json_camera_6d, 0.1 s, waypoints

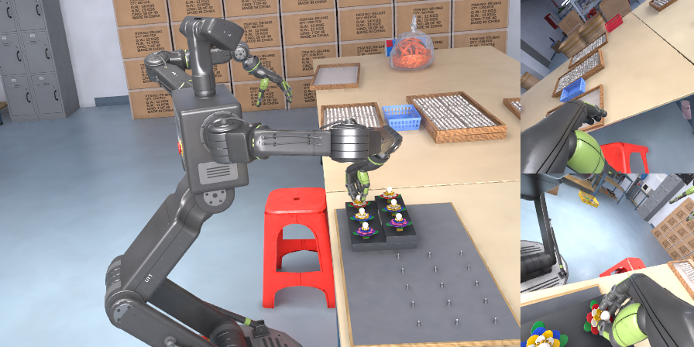R 294 69 1856, 8 93 35, -59 -23 77, 13, tips 13 34 124, 22 60 126, 3 62 125, -13 57 122, -27 59 109. L 51 -264 2284, 9 93 35, -97 16 -17, 96, tips 15 12 123, 21 -106 124, 4 -106 125, -13 -107 122, -28 -104 102. Base. Camera 815, -9 -93 -35
{"right": {"position": [0.294, 0.069, 1.856], "rotation": [-0.801, 0.270, -0.534, -0.593, -0.234, 0.771], "gripper": 0.013, "thumb": [0.013, 0.034, 0.124], "index": [0.022, 0.060, 0.126], "middle": [0.003, 0.062, 0.125], "ring": [-0.013, 0.057, 0.122], "little": [-0.027, 0.059, 0.109]}, "left": {"position": [0.051, -0.264, 2.284], "rotation": [0.209, 0.326, -0.922, -0.974, 0.155, -0.165], "gripper": 0.096, "thumb": [0.015, 0.012, 0.123], "index": [0.021, -0.106, 0.124], "middle": [0.004, -0.106, 0.125], "ring": [-0.013, -0.107, 0.122], "little": [-0.028, -0.104, 0.102]}, "base": [0.000, 0.000, 0.000]}

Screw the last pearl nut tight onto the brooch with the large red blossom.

{"right": {"position": [0.295, 0.069, 1.857], "rotation": [-0.803, 0.270, -0.531, -0.590, -0.235, 0.772], "gripper": 0.023, "thumb": [0.013, 0.028, 0.124], "index": [0.022, 0.067, 0.125], "middle": [0.004, 0.068, 0.125], "ring": [-0.013, 0.068, 0.122], "little": [-0.027, 0.066, 0.109]}, "left": {"position": [0.051, -0.264, 2.284], "rotation": [0.208, 0.327, -0.922, -0.974, 0.155, -0.165], "gripper": 0.096, "thumb": [0.015, 0.012, 0.123], "index": [0.021, -0.106, 0.124], "middle": [0.004, -0.106, 0.125], "ring": [-0.013, -0.107, 0.122], "little": [-0.028, -0.104, 0.102]}, "base": [0.000, 0.000, 0.000]}
